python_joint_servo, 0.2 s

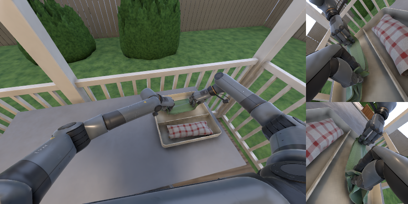R joints 30 58 -30 69 111 -74 -95, 564 -356 870, 13 14 -98, 3 99 14, 2, tips 15 31 124, 24 49 125, 6 51 126, -13 48 122. L joints 51 16 -67 80 58 -40 -17, 546 -172 873, 14 -12 -98, -16 98 -14, 6, tips 15 -30 125, 24 -51 125, 6 -54 126, -13 -49 121. Torso joints 727. Base. Head -8 50. Camera 126 -11 1477, 64 -9 -77, -14 -99 0
right.servo_j([0.527, 1.011, -0.529, 1.204, 1.939, -1.296, -1.653])
right.gripper.move(0.002)
right.move_thumb(0.015, 0.031, 0.124)
right.move_index(0.024, 0.049, 0.125)
right.move_middle(0.006, 0.051, 0.126)
right.move_ring(-0.013, 0.048, 0.122)
left.servo_j([0.892, 0.282, -1.175, 1.394, 1.018, -0.694, -0.289])
left.gripper.move(0.006)
left.move_thumb(0.015, -0.030, 0.125)
left.move_index(0.024, -0.051, 0.125)
left.move_middle(0.006, -0.054, 0.126)
left.move_ring(-0.013, -0.049, 0.121)
torso.move(0.727)
base.move(0.000, 0.000, 0.000)
head.move(-0.141, 0.873)

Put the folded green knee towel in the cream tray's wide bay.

right.servo_j([0.525, 0.984, -0.551, 1.163, 1.919, -1.316, -1.662])
right.gripper.move(0.000)
right.move_thumb(0.022, 0.074, 0.102)
right.move_index(0.022, 0.025, 0.111)
right.move_middle(0.006, 0.036, 0.117)
right.move_ring(-0.013, 0.048, 0.121)
left.servo_j([0.870, 0.268, -1.186, 1.359, 1.072, -0.682, -0.334])
left.gripper.move(0.000)
left.move_thumb(0.023, -0.076, 0.102)
left.move_index(0.022, -0.024, 0.111)
left.move_middle(0.006, -0.037, 0.117)
left.move_ring(-0.012, -0.048, 0.121)
